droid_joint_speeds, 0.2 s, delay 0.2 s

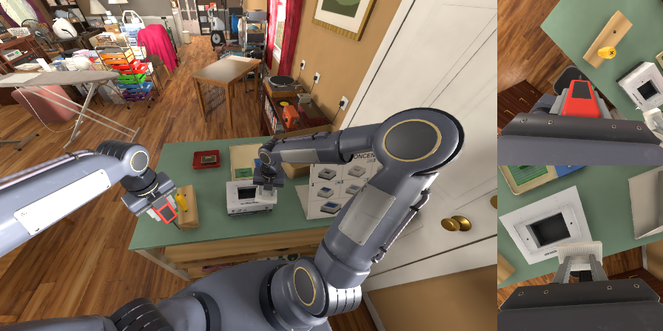R joints 5 21 19 115 -32 55 54, 386 -173 167, 0 0 -100, -36 -93 0, 35. L joints -44 3 -23 114 -19 72 62, 331 176 275, 0 0 -100, 57 -82 0, 42. Torso joints 583. Base. Camera 40 -11 737, 66 -16 -74, -24 -97 0

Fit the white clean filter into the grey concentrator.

[-0.14, 0.47, 0.02, -0.47, -0.12, 0.11, -0.24, 0.78, 0.00, -0.01, 0.00, 0.00, 0.00, 0.00, 0.01, 0.74, 0.000, 0.000, 0.000, 0.00]
